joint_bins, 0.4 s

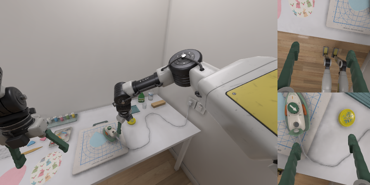R joints 137 9 -125 86 -58 -1 132, 693 -136 154, 33 -7 -94, 52 -82 24, 124. L joints 148 31 -110 106 -78 21 164, 548 224 284, 0 0 -100, 0 -100 0, 124. Torso joints 418. Camera 213 -36 675, 81 -35 -48, -39 -92 0

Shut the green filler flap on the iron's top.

125 127 128 125 129 127 127 255 128 128 128 128 128 128 128 255 128
